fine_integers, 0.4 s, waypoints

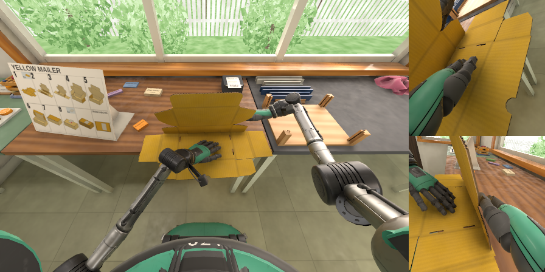R 525 -187 819, -40 39 -82, 49 85 17, 29, tips 55 104 74, 27 143 98, 5 154 102, -18 146 96, -40 123 85. L 397 0 760, 7 -5 -100, -74 66 -8, 30, tips 55 -104 74, 26 -143 97, 4 -154 101, -17 -143 99, -40 -123 85. Base. Head 0 45. Camera 128 0 1300, 62 0 -79, -1 -100 0
52455,-18715,81941,-6111,-25218,-4102,2924,5504,10401,7406,2696,14264,9799,478,15387,10195,-1808,14558,9634,-4004,12257,8484,39749,-15,75987,-12668,28277,-1156,2994,5544,-10367,7426,2617,-14286,9725,426,-15437,10062,-1712,-14328,9915,-3996,-12299,8481,0,0,0,-67,7932

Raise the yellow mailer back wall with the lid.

56282,-27352,78006,-6915,-27529,-4598,2969,5454,10470,7410,2685,14310,9696,428,15452,10166,-1810,14487,9741,-4000,12322,8432,39183,366,74702,-12763,28693,-202,1481,5499,-10364,7474,2717,-14286,9725,626,-13237,11962,-1711,-14146,10188,-3994,-12295,8485,21,-6,-2,-67,7932
